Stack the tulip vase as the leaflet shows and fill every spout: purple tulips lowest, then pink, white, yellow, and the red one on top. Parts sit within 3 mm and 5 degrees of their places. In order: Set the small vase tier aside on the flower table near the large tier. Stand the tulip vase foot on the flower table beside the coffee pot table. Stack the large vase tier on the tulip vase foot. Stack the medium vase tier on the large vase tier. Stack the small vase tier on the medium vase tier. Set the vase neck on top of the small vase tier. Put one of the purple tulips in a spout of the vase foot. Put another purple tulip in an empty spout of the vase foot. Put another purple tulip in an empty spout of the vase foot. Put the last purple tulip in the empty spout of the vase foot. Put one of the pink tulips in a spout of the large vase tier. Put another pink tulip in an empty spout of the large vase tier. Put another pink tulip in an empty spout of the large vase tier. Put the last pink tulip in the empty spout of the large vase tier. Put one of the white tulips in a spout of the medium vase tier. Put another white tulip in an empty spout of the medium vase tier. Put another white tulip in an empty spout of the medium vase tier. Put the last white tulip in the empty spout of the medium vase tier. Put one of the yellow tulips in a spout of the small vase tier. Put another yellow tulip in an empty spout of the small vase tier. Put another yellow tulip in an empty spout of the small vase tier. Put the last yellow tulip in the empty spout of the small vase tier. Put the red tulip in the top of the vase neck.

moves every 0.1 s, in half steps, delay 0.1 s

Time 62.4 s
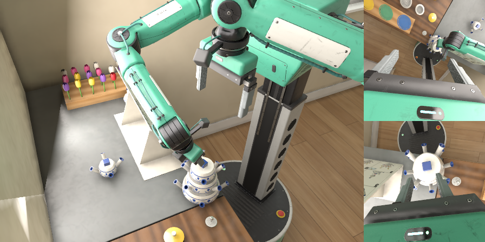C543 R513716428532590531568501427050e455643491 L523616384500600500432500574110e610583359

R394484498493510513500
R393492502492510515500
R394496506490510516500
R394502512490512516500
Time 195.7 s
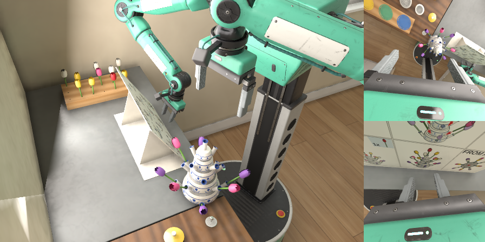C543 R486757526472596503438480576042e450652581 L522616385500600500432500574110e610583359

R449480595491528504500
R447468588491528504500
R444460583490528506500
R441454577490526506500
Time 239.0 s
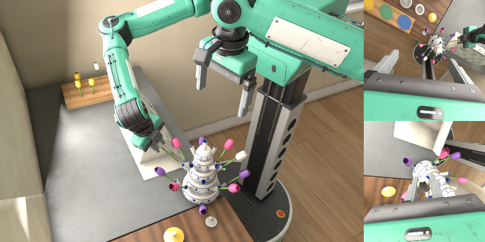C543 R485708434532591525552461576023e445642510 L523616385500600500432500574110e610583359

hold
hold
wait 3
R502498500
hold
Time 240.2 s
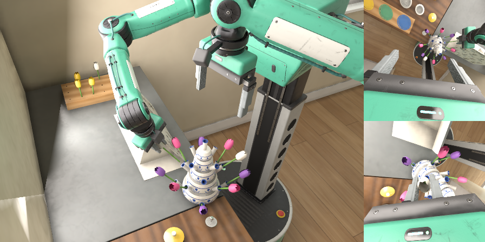C543 R487709434532591526552460575023e446643510 L523616385500600500432500574110e610583359

R518522502500500502500
R520522503
R520522503
R518520502
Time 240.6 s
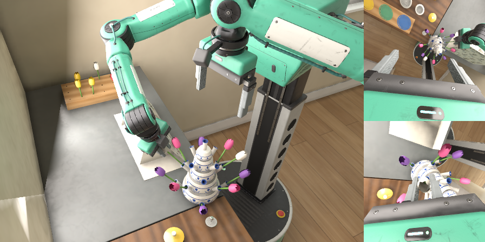C543 R490714434531591526552460575023e447646508 L523616385500600500432500574110e610583359

R518520502
R518520502
R516518502
R510510502
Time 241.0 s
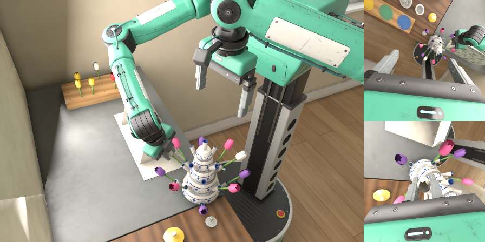C543 R494719434531591526552460575023e448649507 L523616385500600500432500574110e610583359

hold
hold
R501500502500500500524
hold
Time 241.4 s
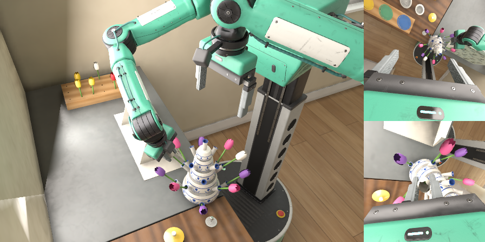C543 R495720434531591526553461575025e449650507 L523616385500600500432500574110e610583359

hold
hold
R498490500
R493474494e497482493
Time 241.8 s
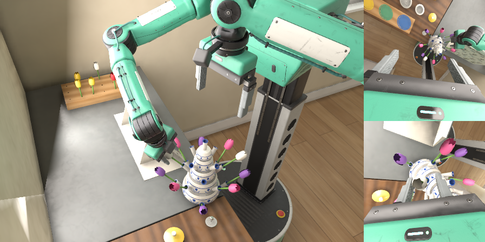C543 R495720434531591526552460575048e449650507 L523616385500600500432500574110e610583359

R488458491e496474491
R482446488e494468492
R485436505
R488428532501502502500
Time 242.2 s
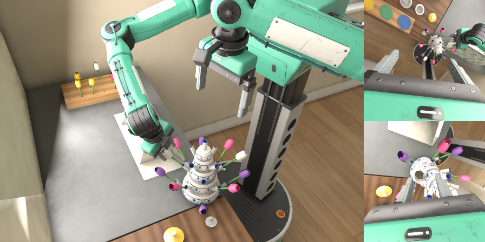C543 R492711432531591526553461575048e448645506 L523616384500600500432500574110e610583359

R494432562505502505497
R497440585504502507500
R495450600506504508500
R490460604506506508497
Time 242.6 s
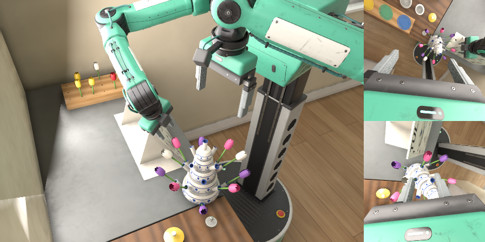C543 R490697445528592528556461574045e442637515 L523616385500600500432500574110e610583359

R482470605508506508500
R472478604508506510500
R464486602508506510500e490474588
R456492603507504512500
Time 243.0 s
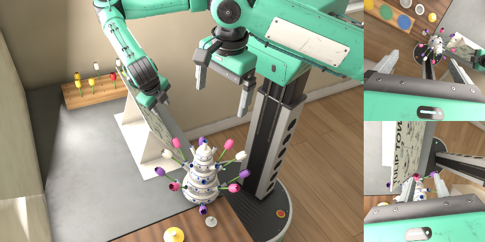C543 R485691467523592531562462569042e438632534 L523616385500600500432500574110e610583359

R450498599509506512500
R448500599509506512500
R448502599507506512500
R449502597507506512500
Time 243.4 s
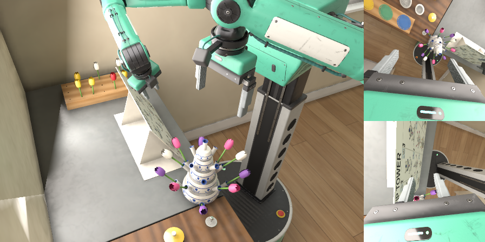C543 R474691488516592535568464564042e437628555 L523616385500600500432500574110e610583359

R451502597507506514500
R451504597509506514500e524486590
R453506598509506514500e529486587
R455506598507506514500e535484588
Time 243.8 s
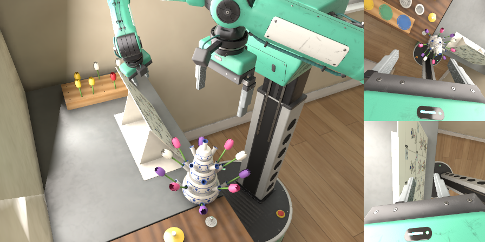C543 R462692509509592539574468559042e442625576 L523616385500600500432500574110e610583359

R456506601507506514500
R458508599507506514500
R460510600507506516500
R462512600507508516500
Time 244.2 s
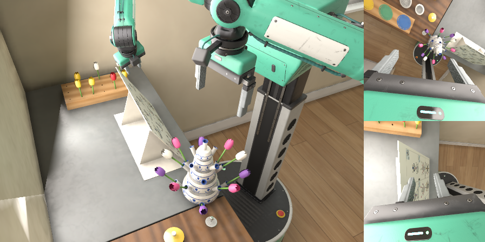C543 R453694531501590543580473554042e451623595 L522616385500600500432500574110e610583359

R464516601507508516500
R468520601507506516500
R473524600507506516500
R475528599507506516500
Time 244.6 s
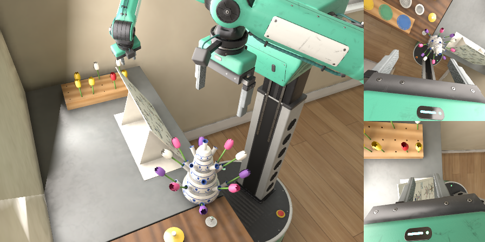C543 R445698552494588547585480549042e463621612 L522616385500600500432500574110e610583359

R475532597507506516500
R475536597505506515500
R476542595505506515500
R475546591505506515500
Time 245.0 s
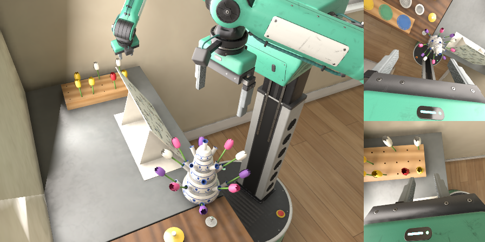C543 R439706574487585551589488544042e475618622 L522616385500600500432500574110e609583359

R472552586505504514500e519498515
R467558581503504513500
R463558569502504511500
R466556556503502507500
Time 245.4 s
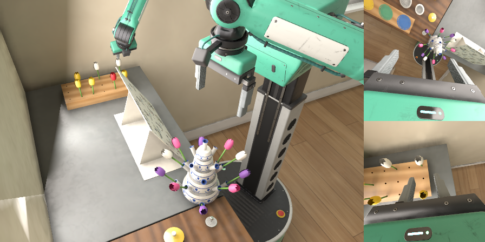C543 R431718592480582554591495540042e480616626 L522616385500600500432500574110e609583359

R471548538501502504500
R480534524
R489520512500500502500
hold
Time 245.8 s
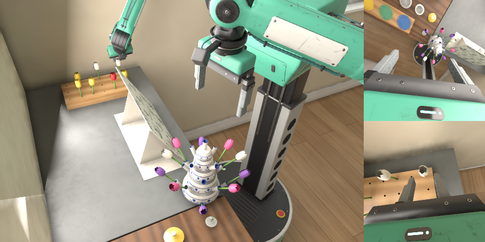C543 R425728599479581555592497539042e476618623 L522616385500600500432500574110e609583359

R502498500
hold
hold
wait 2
R503498497
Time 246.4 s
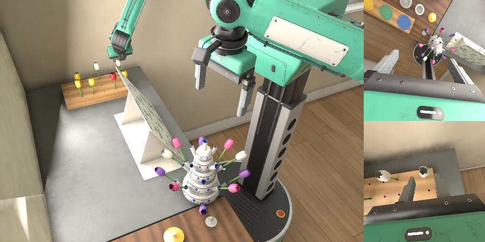C543 R425728600479581555592497539042e476618623 L522616385500600500432500574110e609583359

hold
hold
hold
R503504507494500499500
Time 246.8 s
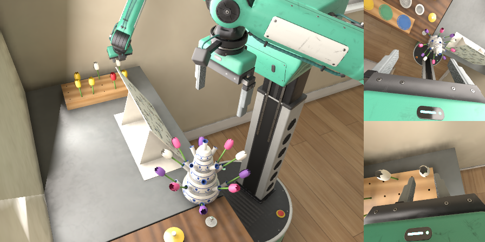C543 R425729599479581555592497539042e475618623 L522616385500600500432500574110e609583359

R499514514489500495497
R497526524487500495500
R493534529488500497497
R491536529
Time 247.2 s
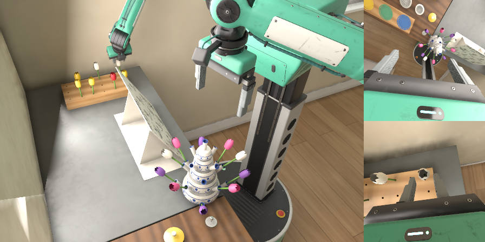C543 R424733603481585549592497540035e476617624 L522616385500600500432500574110e609583359

R492534525498500500497
R495528519
R496522516500500500497
R500510510
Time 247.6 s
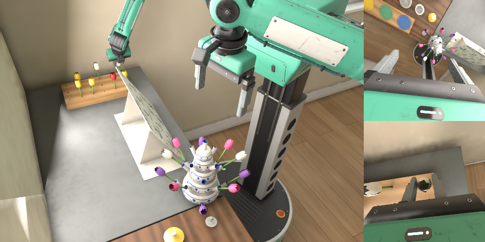C543 R422740608482586548592498540029e474619622 L522616385500600500432500574110e609583359

R503502505500500500497
hold
hold
R502496499
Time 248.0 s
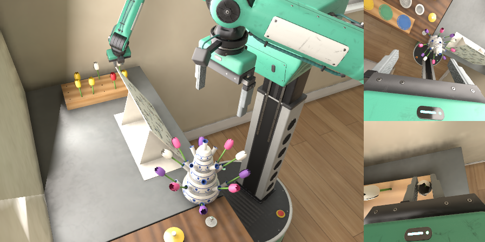C543 R422741609482586548592497540027e473619621 L522616385500600500432500574110e609583359

R502494499
R502480500500500500497
R502462500500500500496
R501442502500500502509
R505432497500498500497e542484530
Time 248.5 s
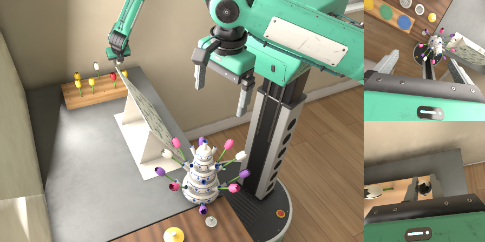C543 R421738609482586548592497539025e475618623 L522616385500600500432500574110e609583359

R527438482500494498509e543490528
R550456460499490494500
R569480440500484492500
R580498428500482490500
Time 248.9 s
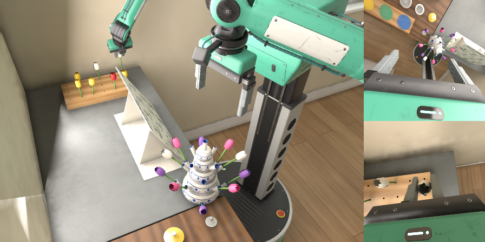C543 R426726605482587546590496543026e484614629 L523616385500600500432500574110e610583359

R582510423502480490500
R578516422500480490500
R574522419500482490500
R571522416500482490500
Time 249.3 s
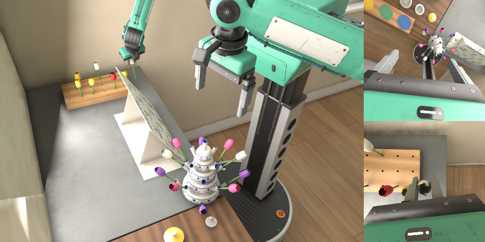C543 R443727589481588544582489556025e481615627 L522616385500600500432500574110e609583359

R566524411500480490500
R562524410500480490500
R559524407500480490500
R557522406501478488500e428548420
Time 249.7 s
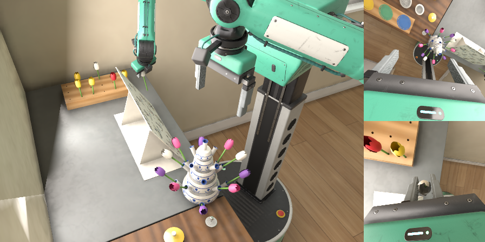C543 R457733570481589542572484567025e468622617 L522616385500600500432500574110e609583359

R555520404501478488500e427546407
R551516403500478490500
R552514401500476490500
R550510401500476490500
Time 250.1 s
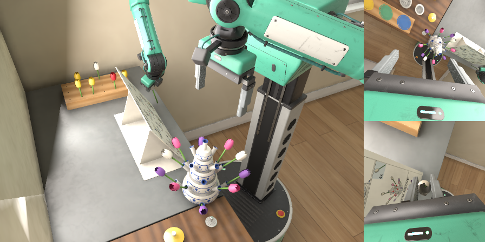C543 R468738550482590540559478578025e454632598 L522616385500600500432500574110e609583359

R550504401500476490500e457546393
R548498400500474490500e463540387
R546492398500472490500e469534388
R546486400501472488500e479530388
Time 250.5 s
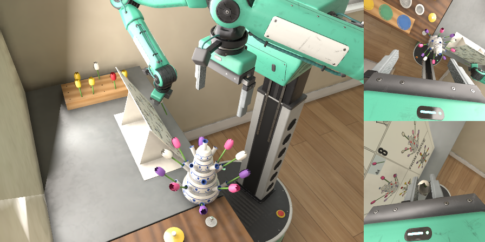C543 R478739528481591537542473587025e445642575 L522616385500600500432500574110e610583359

R545478402501472488500e484522392
R545474402500472490500e489516391
R545468404500470490500e494512392
R547462406500470490500e498504395
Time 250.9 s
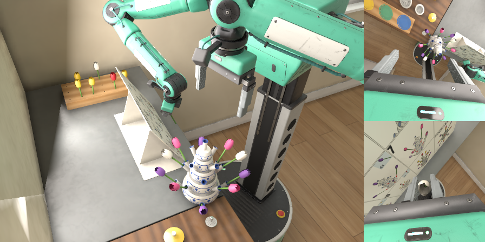C543 R488735507481592534520470593025e441648552 L523616385500600500432500574110e610583359

R548454408500470490500e502496396
R549450413500470490500e507492399
R550446417500468490500e510486404
R552442420500468490500e514482405
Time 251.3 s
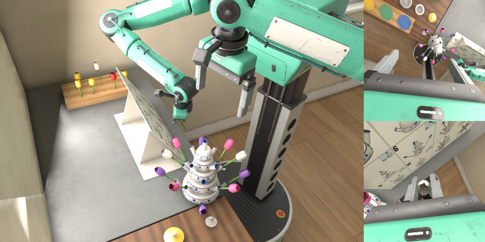C543 R498726487481593530497469595025e442648529 L523616385500600500432500574110e610583359

R551440423500468490500e517478409
R552438426500468490500e523476411
R552436428500468492500
R552436426500468492500
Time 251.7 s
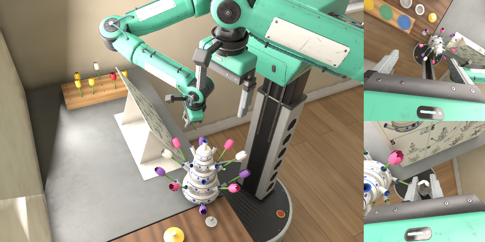C543 R509713470481595526472469591025e446643509 L523616385500600500432500574110e610583359

R551438423502468492500
R551442422502468492500e536446414
R548446419500468492500e540430417
R545448414500466492500e544446426
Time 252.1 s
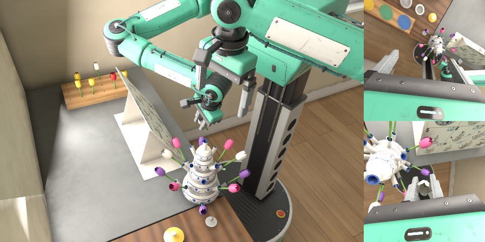C543 R520700453481595523449470581025e453635490 L523616385500600500432500574110e610583359

R542454409500466492500e548468433
R537462404500468492500e549478440
R527472400499466494500
R520480398499464494500
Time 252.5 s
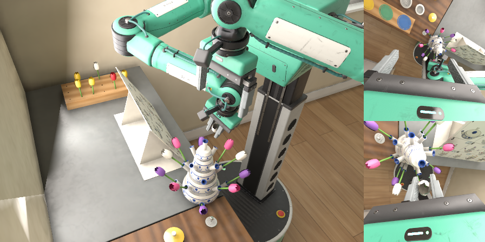C543 R529691433482596520429473566025e464626475 L523616384500600500432500574110e610583359

R506498395499464494500
R490516395497464493500
R472538407497466495500
R461556421497470495500e524522483
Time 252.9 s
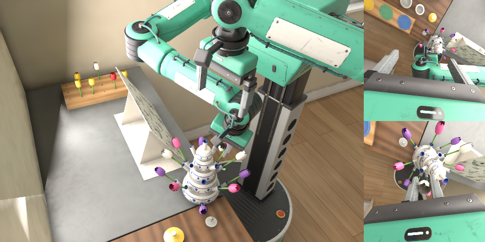C543 R531690410482597516413477544025e474625466 L523616384500600500432500574110e610583359

R458566441499478498500e518538492
R462566460498488500500e515548495
R472556477
R482540488
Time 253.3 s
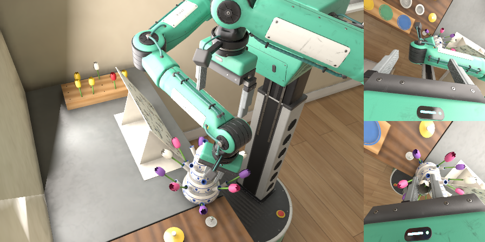C543 R524703396482598513407479529025e479632463 L523616384500600500432500574110e609583359

R491520496
hold
hold
hold
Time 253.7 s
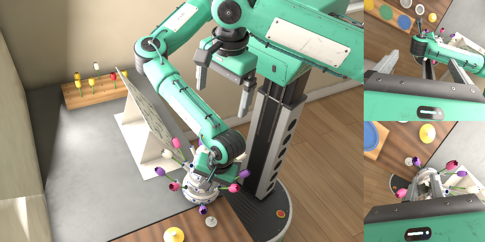C543 R521708394481598512407479529025e480636463 L523616384500600500432500574110e610583359

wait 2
R499498506
R498498508
hold
R501498504
